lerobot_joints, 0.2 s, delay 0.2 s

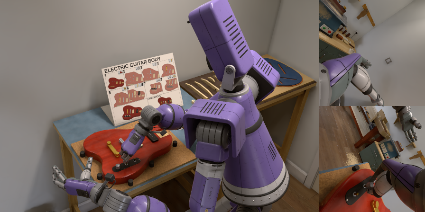R joints 48 8 -53 104 35 -72 -37, 413 128 91, 36 2 -93, -2 100 1, 5, tips 15 32 124, 16 59 125, 7 45 63, -10 43 56. L joints 6 26 48 115 83 -51 54, 431 432 309, 72 -70 0, -69 -71 12, 96, tips 15 12 123, 21 -106 124, 4 -106 125, -13 -107 122. Torso joints 491. Base. Camera -190 1085 1181, 35 -73 -58, -88 -47 5
{"right_j1.pos": 48.4, "right_j2.pos": 7.9, "right_j3.pos": -53.0, "right_j4.pos": 103.6, "right_j5.pos": 35.0, "right_j6.pos": -71.7, "right_j7.pos": -36.7, "right_grip.pos": 6, "right_thumb_x.pos": 14.8, "right_thumb_y.pos": 31.6, "right_thumb_z.pos": 123.9, "right_index_x.pos": 15.7, "right_index_y.pos": 58.7, "right_index_z.pos": 125.3, "right_middle_x.pos": 6.9, "right_middle_y.pos": 45.1, "right_middle_z.pos": 63.0, "right_ring_x.pos": -9.9, "right_ring_y.pos": 42.7, "right_ring_z.pos": 55.6, "left_j1.pos": 5.5, "left_j2.pos": 26.1, "left_j3.pos": 48.3, "left_j4.pos": 114.8, "left_j5.pos": 83.1, "left_j6.pos": -50.6, "left_j7.pos": 54.2, "left_grip.pos": 100, "left_thumb_x.pos": 15.0, "left_thumb_y.pos": 12.0, "left_thumb_z.pos": 123.1, "left_index_x.pos": 21.1, "left_index_y.pos": -105.6, "left_index_z.pos": 124.2, "left_middle_x.pos": 4.0, "left_middle_y.pos": -106.2, "left_middle_z.pos": 125.3, "left_ring_x.pos": -12.5, "left_ring_y.pos": -106.9, "left_ring_z.pos": 121.5, "t1.pos": 491.4, "forward.pos": 0.0, "left.pos": 0.0, "turn_left.pos": 0.0}

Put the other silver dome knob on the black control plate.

{"right_j1.pos": 48.0, "right_j2.pos": 7.9, "right_j3.pos": -53.2, "right_j4.pos": 102.9, "right_j5.pos": 34.8, "right_j6.pos": -70.9, "right_j7.pos": -37.1, "right_grip.pos": 0, "right_thumb_x.pos": 16.1, "right_thumb_y.pos": 45.2, "right_thumb_z.pos": 119.7, "right_index_x.pos": 17.8, "right_index_y.pos": 44.8, "right_index_z.pos": 119.8, "right_middle_x.pos": 6.9, "right_middle_y.pos": 45.2, "right_middle_z.pos": 62.9, "right_ring_x.pos": -9.8, "right_ring_y.pos": 41.9, "right_ring_z.pos": 56.0, "left_j1.pos": 5.5, "left_j2.pos": 26.1, "left_j3.pos": 48.3, "left_j4.pos": 114.8, "left_j5.pos": 83.1, "left_j6.pos": -50.6, "left_j7.pos": 54.2, "left_grip.pos": 100, "left_thumb_x.pos": 15.0, "left_thumb_y.pos": 12.0, "left_thumb_z.pos": 123.1, "left_index_x.pos": 21.1, "left_index_y.pos": -105.6, "left_index_z.pos": 124.2, "left_middle_x.pos": 3.9, "left_middle_y.pos": -106.2, "left_middle_z.pos": 125.3, "left_ring_x.pos": -12.6, "left_ring_y.pos": -106.9, "left_ring_z.pos": 121.5, "t1.pos": 491.4, "forward.pos": 0.0, "left.pos": 0.0, "turn_left.pos": 0.0}
